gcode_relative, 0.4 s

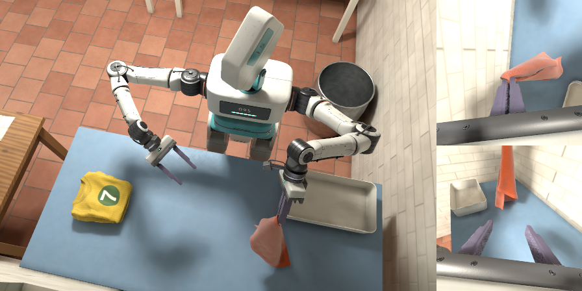R 414 -187 300, 37 78 -51, 86 -50 -13, 74. L 560 181 477, 59 0 -81, -79 -22 -57, 4. Base. Camera 806 9 1536, -40 -7 -91, -19 98 1

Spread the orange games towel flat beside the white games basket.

T1 G91 G1 X-4.0 Y5.0 Z7.0 A4.0 B-5.9 C6.5 S77.3
T2 G91 G1 X-21.1 Y-26.6 Z51.3 A5.8 B-4.0 C-7.2 S6.1
